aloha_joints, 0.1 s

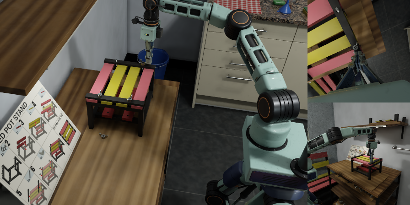R joints 68 67 83 66 113 -93 6, 534 -351 224, 1 -1 -100, -16 -99 1, 0. Torso joints 378. Base. Camera 343 955 1064, 9 -77 -64, -99 -16 5
[1.186, 1.168, 1.446, 1.143, 1.973, -1.622, 0.107, 0.00, 0.378, 0.000, 0.000, 0.000]

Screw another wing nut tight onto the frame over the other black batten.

[1.132, 1.194, 1.473, 1.116, 1.947, -1.648, -0.024, 0.00, 0.379, 0.000, 0.000, 0.000]
